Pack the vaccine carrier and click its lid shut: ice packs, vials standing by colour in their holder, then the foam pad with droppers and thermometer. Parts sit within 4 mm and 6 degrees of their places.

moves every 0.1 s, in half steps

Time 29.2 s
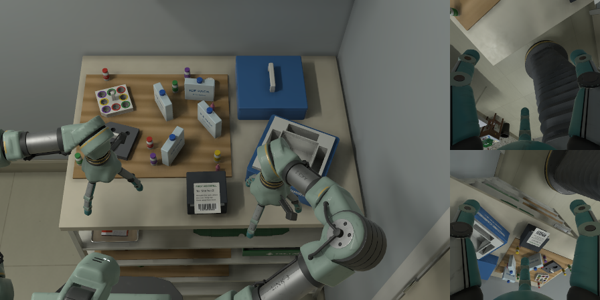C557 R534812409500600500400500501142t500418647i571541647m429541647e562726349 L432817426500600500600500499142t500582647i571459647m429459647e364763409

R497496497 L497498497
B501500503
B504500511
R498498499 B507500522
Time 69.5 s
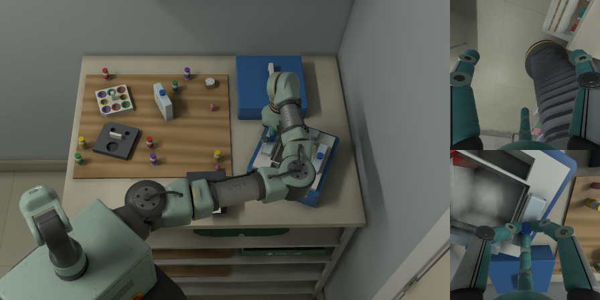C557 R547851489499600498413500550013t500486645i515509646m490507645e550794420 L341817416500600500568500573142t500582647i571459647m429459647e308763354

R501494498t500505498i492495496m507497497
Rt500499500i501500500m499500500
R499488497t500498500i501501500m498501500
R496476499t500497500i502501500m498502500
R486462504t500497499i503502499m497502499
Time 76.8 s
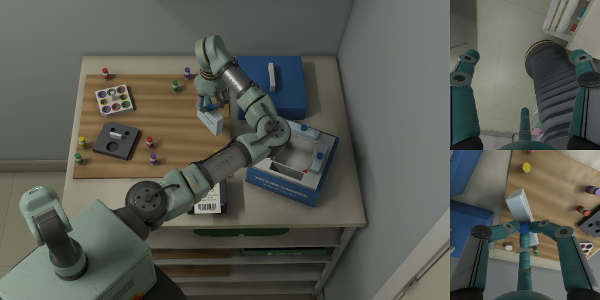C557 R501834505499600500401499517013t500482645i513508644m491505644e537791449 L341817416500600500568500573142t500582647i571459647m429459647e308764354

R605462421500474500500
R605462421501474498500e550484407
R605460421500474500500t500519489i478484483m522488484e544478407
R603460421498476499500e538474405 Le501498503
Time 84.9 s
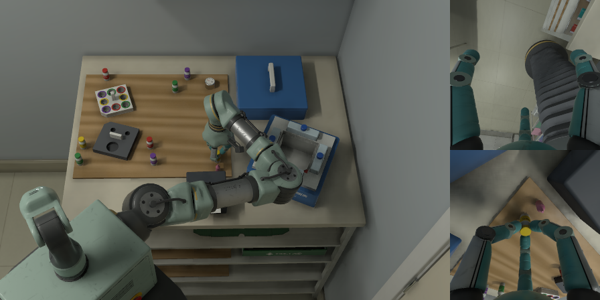C557 R505866485500600500403500475016t500485647i514509647m486508647e545811427 L341817416500600500568500573142t500582647i571459647m429459647e308763354

Rt500499500i500499500m504497500
Rt500503498i496497497m504498498
Rt500509496i489493494m509495495
Rt500511495i487493493m510494493
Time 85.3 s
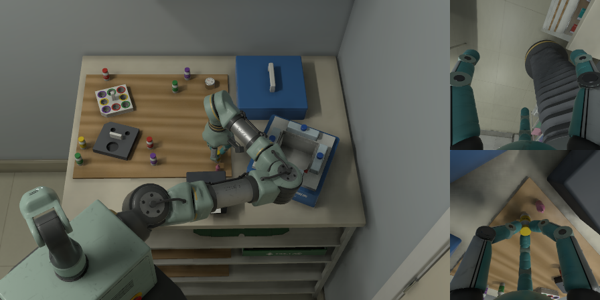C557 R505866485500600500403500475014t500486647i514508646m488507646e545811427 L341817416500600500568500573142t500582647i571459647m429459647e308763354

hold
Rm510494494
R499494497i489493494
R492486504
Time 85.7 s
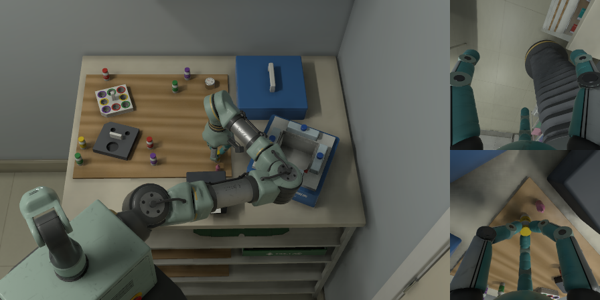C557 R505866485500600500403500475013t500486646i513508646m488507646e545811427 L341817416500600500568500573142t500582647i571459647m429459647e308763354

R481476513
R456474531
R431478546500498500500
R412484561
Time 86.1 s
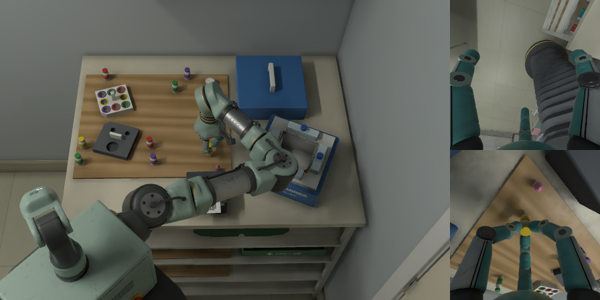C557 R497863491500600500403500475013t500486646i513508646m488507646e543809435 L341817416500600500568500573142t500582647i571459647m429459647e308763354

R403486568500496500500
R402488572e440446609
R402486572502496501500t500510495i487491493m511494494e431422610
R400486570t500512494i486490492m513493493e424410605
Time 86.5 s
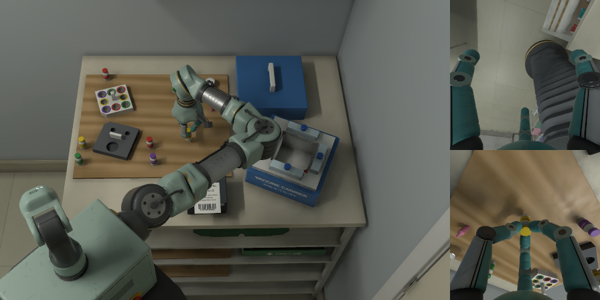C557 R479861504500600500404500473013t500486646i513508646m488507646e532800453 L341817416500600500568500573142t500582647i571459647m429459647e308763354

R398488569502496501500t500513494i484490491m514492492
R397488568
R398488571502496501500
R400488572502496501500i485489491
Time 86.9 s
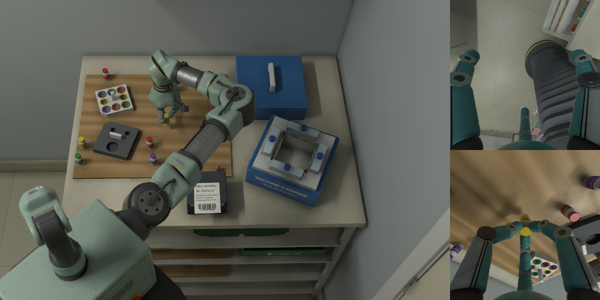C557 R461860517501600500404501471013t500486646i513508646m488507646e516787470 L341817416500600500568500573142t500582647i571459647m429459647e308763354

R400488570
R400488570501496503500
R400486570501496503500
R400488570502496501500t500509495i489492494m509494495
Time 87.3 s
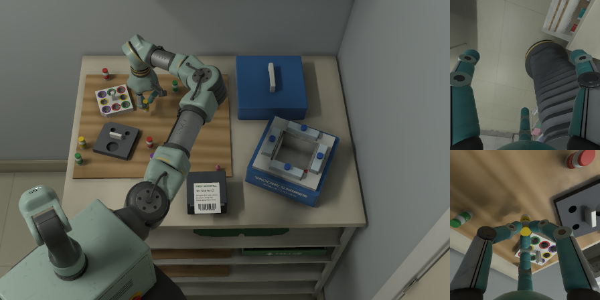C557 R444858530500600500405500469013t500486646i513508646m488507646e497782481 L341817416500600500568500573142t500582647i571459647m429459647e308763354

R401488568500496500500
R410490560t500510495
R423492552502498501500
R445500538
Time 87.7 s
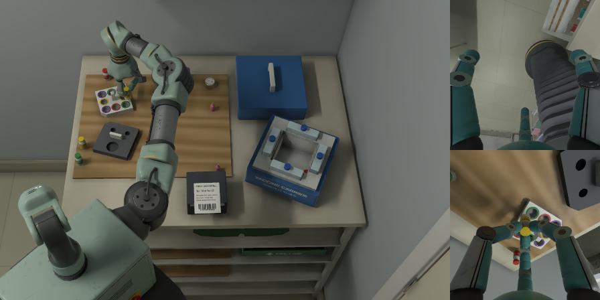C557 R429858541500600499406500467013t500486646i513508646m488507646e474782487 L341817416500600500568500573142t500582647i571459647m429459647e308763354

R464506526t500509496
R482504511
hold
R499496497
hold
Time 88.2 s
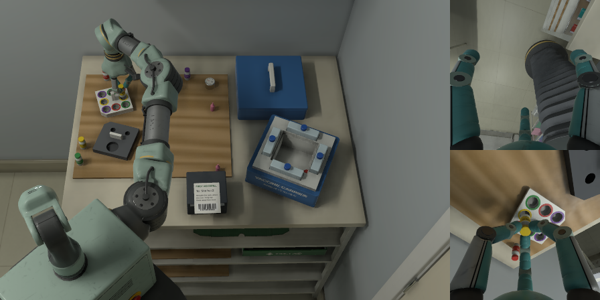C557 R425859543500600500406500467013t500486646i513508646m488507646e467783487 L341817416500600500568500573142t500582647i571459647m429459647e308763354

hold
R501502496
R503506497
R503512497
R503514497
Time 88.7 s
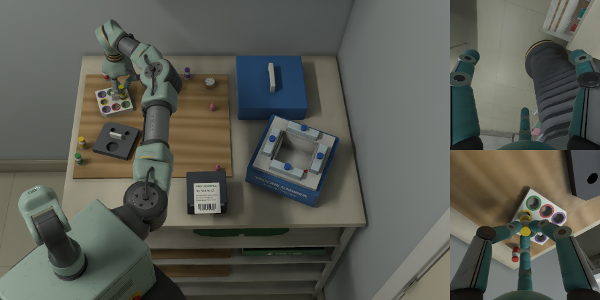C557 R425860544500600500406500467013t500486646i513508646m488507646e466784488 L341817416500600500568500573142t500582647i571459647m429459647e308763354

R501518496
R501520496
R500520494
R499516496
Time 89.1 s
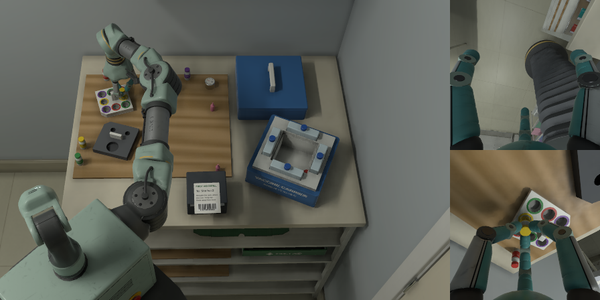C557 R425864544500600500406500467013t500486646i513508646m488507646e466786488 L341817416500600500568500573142t500582647i571459647m429459647e308763354

hold
R501502496t500510495m508494496
hold
hold
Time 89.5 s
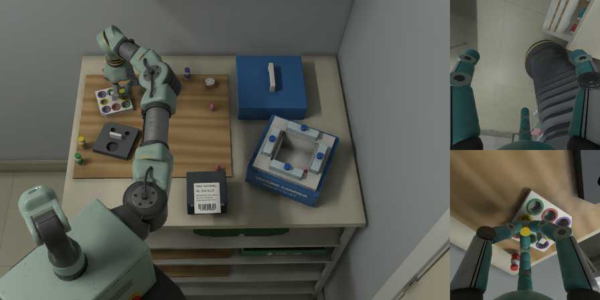C557 R425866544500600500406500467013t500486646i513508646m488507646e466787488 L341817416500600500568500573142t500582647i571459647m429459647e308763354

Rt500505498i495496497m504497498
R501496496t500499500i500499500m501500500
R501494496t500498500i501501500m499501500
R501490496t500497500i502501500m498501500
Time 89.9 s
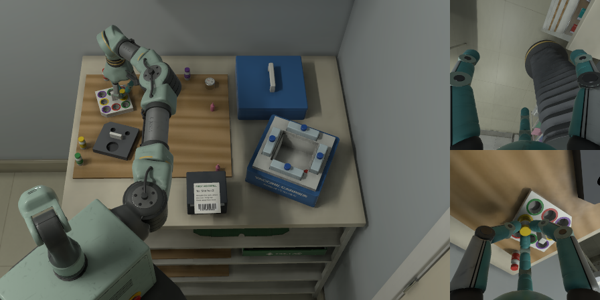C557 R425865544500600500406500467017t500484647i515509647m487508646e466787488 L341817416500600500568500573142t500582647i571459647m429459647e308763354

R505476497500498500500t500497500i503502500m497502500
R515462499500494500500t500497500
R546456507500486500500m498501500e520476496
R580462514502478501500t500498500m498501500
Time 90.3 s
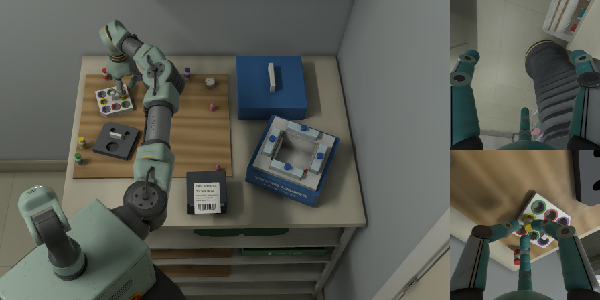C557 R430860545500600500407500463023t500481647i517510647m484510646e468785487 L341817416500600500568500573142t500582647i571459647m429459647e308763354

R609476522503470499500
R620486526503464499500
R623492529503460499500
R621494528503460499500
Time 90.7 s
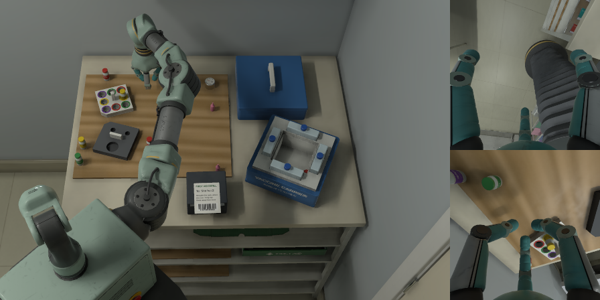C557 R450858550500600502417501444024t500479647i517510647m483510646e478783486 L341817416500600500568500573142t500582647i571459647m429459647e308763354

R612498525503466499500
R599500521503472499500
R573504514503482499500
R550506508503488499500
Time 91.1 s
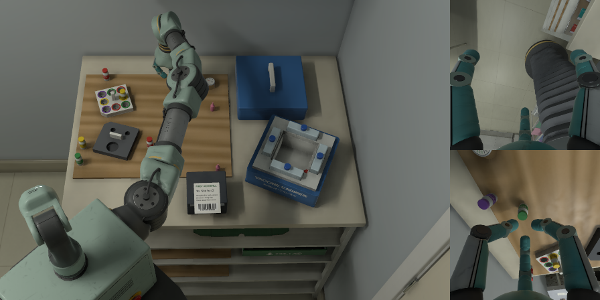C557 R466859554500600503427502431024t500479647i517510647m483510646e484785485 L341817416500600500568500573142t500582647i571459647m429459647e308763354

R525506500
hold
hold
R499496496500500500500
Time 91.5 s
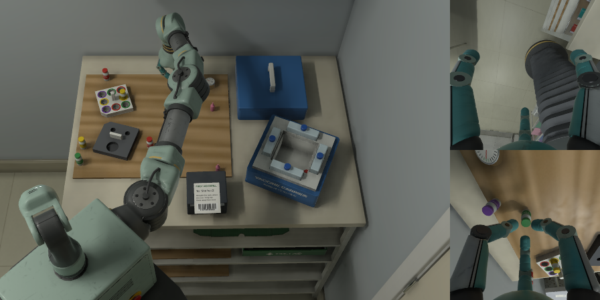C557 R469860555500600503429502430024t500479647i517510647m483510646e484786485 L341817416500600500568500573142t500582647i571459647m429459647e308763354

hold
hold
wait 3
R500494494
R501494492
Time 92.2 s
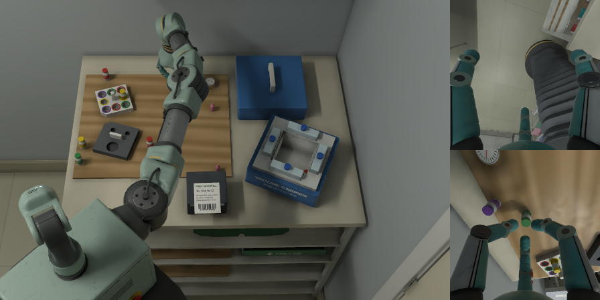C557 R469860555500600503429502430024t500479647i517510647m483510646e484786485 L341817416500600500568500573142t500582647i571459647m429459647e308763354

hold
hold
hold
R499498496t500498500i502501500m498501500
R500502494
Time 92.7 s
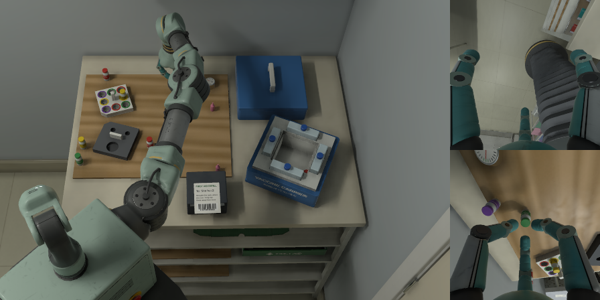C557 R469860555500600503429502430025t500479647i518510647m483510646e485786485 L341817416500600500568500573142t500582647i571459647m429459647e308763354

R500508494
R500512494
R500518494
R499520496
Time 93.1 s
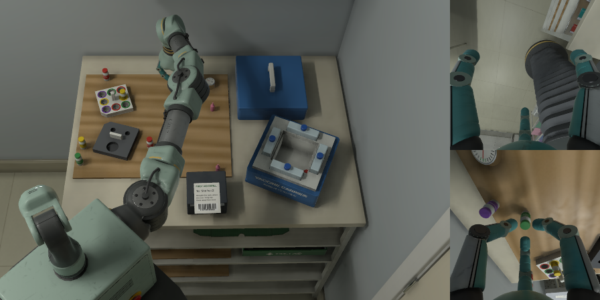C557 R469862554500600503429502430028t500478647i519511647m481511646e484787485 L341817416500600500568500573142t500582647i571459647m429459647e308763354

R499520496
R499516496
hold
hold
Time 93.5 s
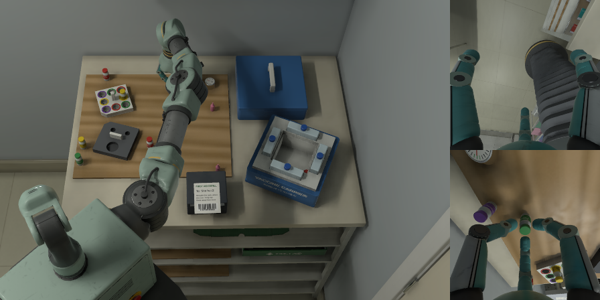C557 R468866555500600503429502430028t500478647i519511647m481511646e483790485 L341817416500600500568500573142t500582647i571459647m429459647e308763354

hold
R502496494t500504500i496498500m503498500
Rt500505500i495497500m504498500
Rt500505500m504498500
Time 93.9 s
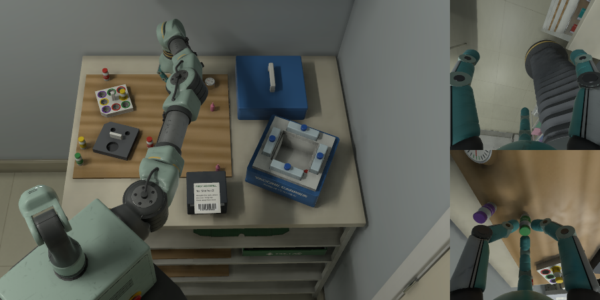C557 R469866554500600503429502430021t500481647i516509647m484510647e483790485 L341817416500600500568500573142t500582647i571459647m429459647e308763354

Rt500505500i495497500m504497500
Rt500505500i495497500m504497500
Rt500505500i495497500m504497500
Rt500503499i496498498m503498499
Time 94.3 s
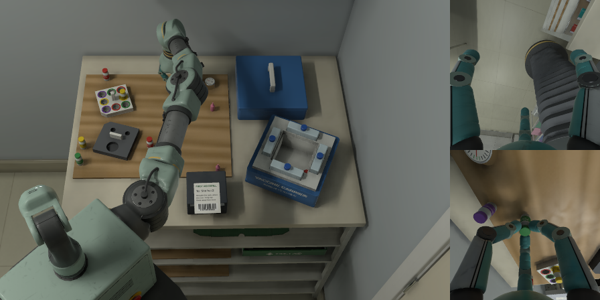C557 R469866554500600503429502430015t500485648i513508648m486508647e483790485 L341817416500600500568500573142t500582647i571459647m429459647e308763354

Rt500507496i490494494m509495495
Rt500512493i485491490m515492491
Rt500513492i483490489m517491489
Rt500511495i486492492m513492492
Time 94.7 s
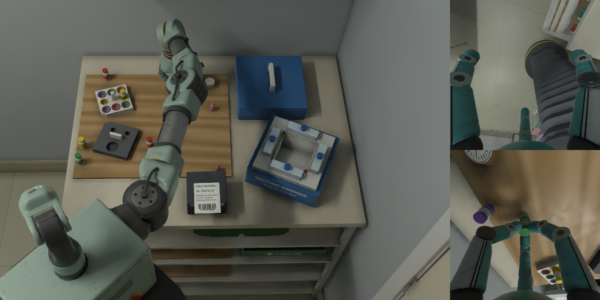C557 R469866555500600503429502430013t500486646i512507647m487508646e483790485 L341817416500600500568500573142t500582647i571459647m429459647e308763354

Rt500508496i489493494m511493494
R498492493
R491484490t500509496m511494494
R478472484500498500500
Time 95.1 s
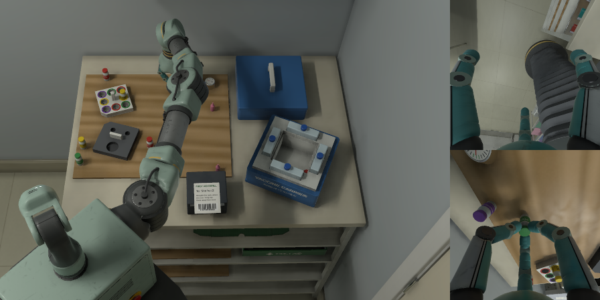C557 R468865554500600503429502430013t500485646i512507647m487507646e484789485 L341817416500600500568500573142t500582647i571459647m429459647e308763354

R448468472498492499500
R423470459498486499500
R399476449498482499500
R391478446498478499500
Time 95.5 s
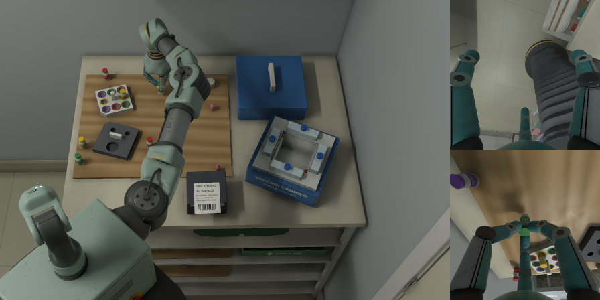C557 R454861548500600502434502424013t500485646i512507647m487507646e485785485 L341817416500600500568500573142t500582647i571459647m429459647e308763354

R386478444498476499500
R388478445497476501500e457480509
R397480448497480501500
R412486455497484501500
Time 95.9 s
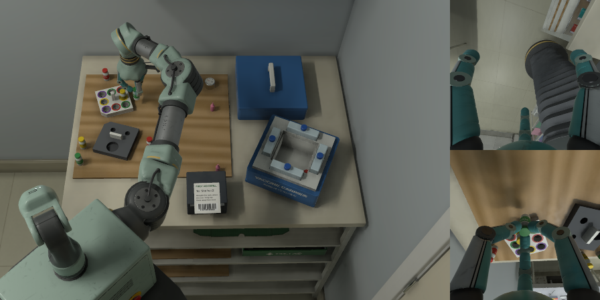C557 R435858539500600501445501416013t500485646i512507647m487508646e480781486 L341817416500600500568500573142t500582647i571459647m429459647e308763354

R434494465
R456502474498494499500
R477504486
R490500492
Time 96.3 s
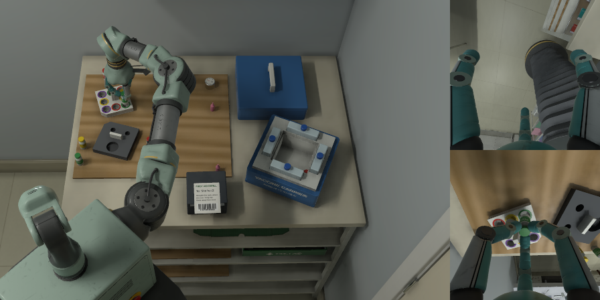C557 R428859536501600500448500414013t500485646i512507647m487508646e476780486 L341817416500600500568500573142t500582647i571459647m429459647e308763354

hold
hold
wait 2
R501496498m510493494
hold
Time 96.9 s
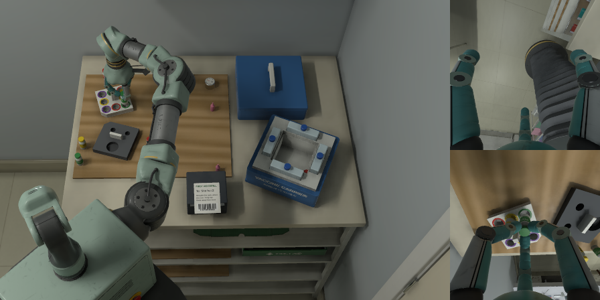C557 R427859536500600500448500414013t500485646i512507647m487507646e475781486 L341817416500600500568500573142t500582647i571459647m429459647e308763354

hold
hold
R503500497502498501500
R506506496
R506512496
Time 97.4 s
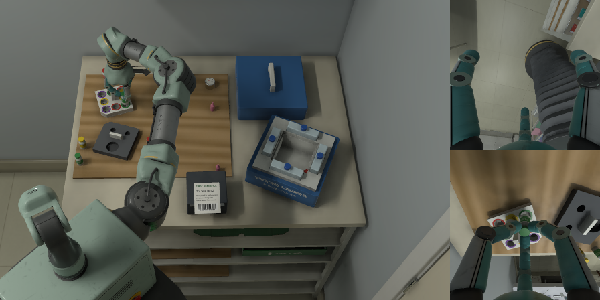C557 R428860536500600500449500414013t500485646i512507647m487507646e476781486 L341817416500600500568500573142t500582647i571459647m429459647e308763354

R501514496
R499518496
R499520496
R501520496
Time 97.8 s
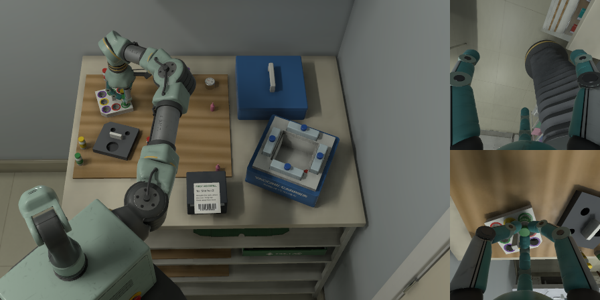C557 R428863536500600500449500414013t500485646i512507647m487507646e475783487 L341817416500600500568500573142t500582647i571459647m429459647e308763354

R501516496
R501510496
hold
hold
Rt500507497i492495496m508495496
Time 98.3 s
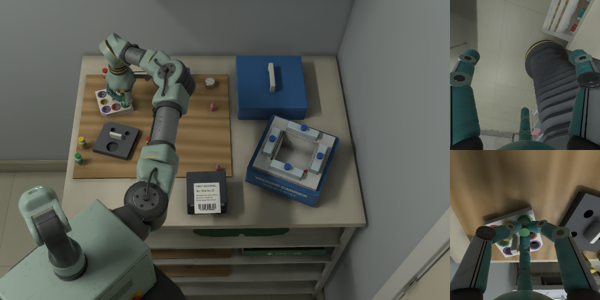C557 R428866536500600500449500414013t500485647i512507647m487507646e475784487 L341817416500600500568500573142t500582647i571459647m429459647e308763354

R501494498t500502499i497498499m503498499
Rt500499500i501500500m499500500
R501488496t500498500i502501500m498501500
R503476491t500497500i503502500m497502500
R508460482t500496500i503502500m497502500
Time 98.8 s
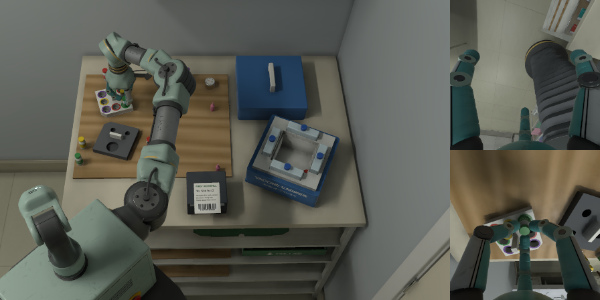C557 R428863535500600501449500414019t500482647i515508647m484509647e476783487 L341817416500600500568500573142t500582647i571459647m429459647e308763354

R524458455499498502500t500497500i504502500
R542464426500496500500
R557478399500494500500
R563488388500492500500
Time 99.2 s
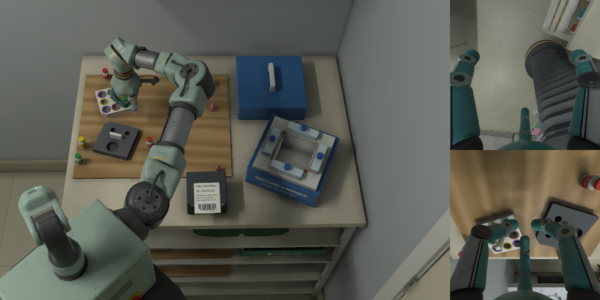C557 R435858523500600501451501413025t500480647i518510647m482510647e489780483 L341817416500600500568500573142t500582647i571459647m429459647e308763354

R566494385500492500500
R564496386498492499500
R559498395498494499500
R550502409498494499500
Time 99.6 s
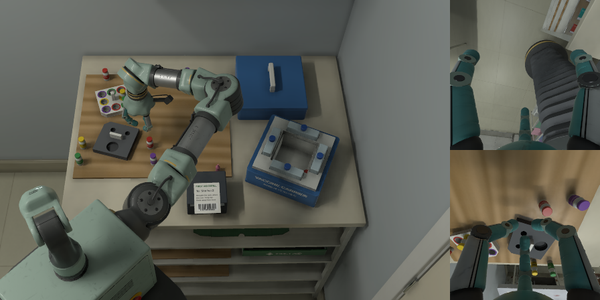C557 R446858504500600501455501411025t500480647i518510647m482510647e508784475 L341817416500600500568500573142t500582647i571459647m429459647e308763354

R538506433
R527510452
R513508473
hold
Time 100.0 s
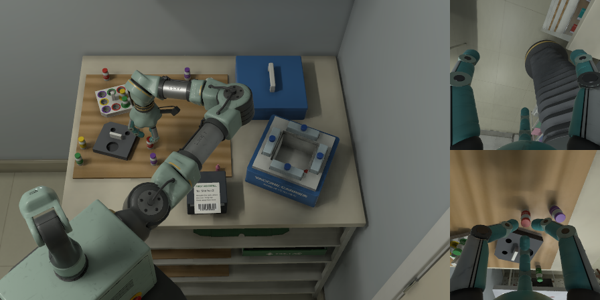C557 R451860497500600501456500410025t500480647i518510647m482510647e515787471 L341817416500600500568500573142t500582647i571459647m429459647e308763354

hold
hold
R501500496t500498500i502501500m498501500
R501502496500498500500
R501508496
